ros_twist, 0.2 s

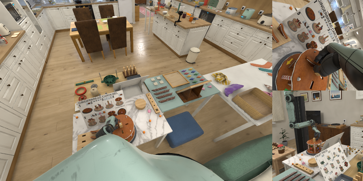R 136 425 188, 36 -12 -92, 25 97 -3, 4, tips 19 45 148, 30 68 150, 8 68 149, -13 52 67. Base. Head 54 50. Camera 76 62 1038, 38 52 -77, 81 -59 0

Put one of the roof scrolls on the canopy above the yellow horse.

twist: {linear: {x: 0.008, y: -0.016, z: -0.018}, angular: {x: 0.19, y: 0.14, z: 0.01}}
gripper: {position: 0.000}
thumb: {thumb_x: 0.000, thumb_y: 0.000, thumb_z: 0.000}
index: {index_x: 0.000, index_y: 0.000, index_z: 0.000}
middle: {middle_x: 0.000, middle_y: 0.000, middle_z: 0.000}
ring: {ring_x: 0.000, ring_y: 0.000, ring_z: 0.000}
cmd_vel: {linear: {x: 0.000, y: 0.000}, angular: {z: 0.00}}
head: {pan: 0.00, tilt: 0.00}
